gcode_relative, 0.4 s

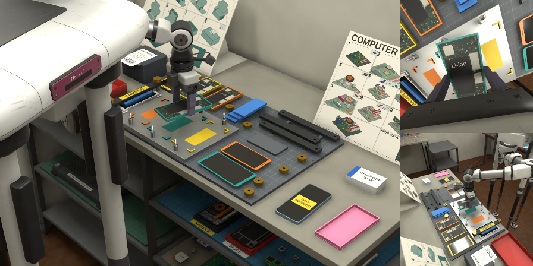R 663 -7 943, 0 0 -100, -49 -87 0, 78. Base. Camera -774 -891 1929, 73 42 -54, 49 -87 -2

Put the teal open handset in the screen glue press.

G91 G1 X-1.5 Y16.2 Z-34.3 A-0.1 B0.0 C9.6 S73.0
